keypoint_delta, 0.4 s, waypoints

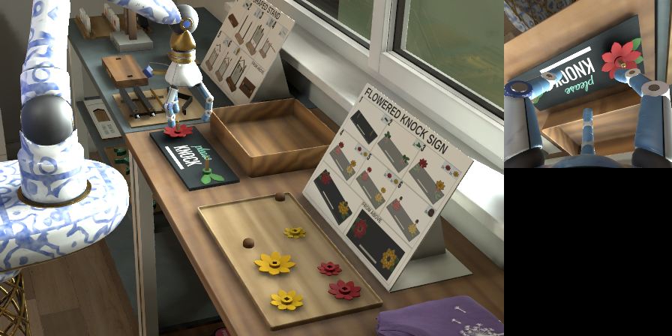R -160 829 1912, -1 100 -1, 53 1 85, 88, tips 0 -52 147, 45 26 147, -45 26 146. Base. Camera 930, 1 46 89, 100 -2 0

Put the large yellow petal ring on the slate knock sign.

R557494361488500501513501495t500500500i500500500m500500500
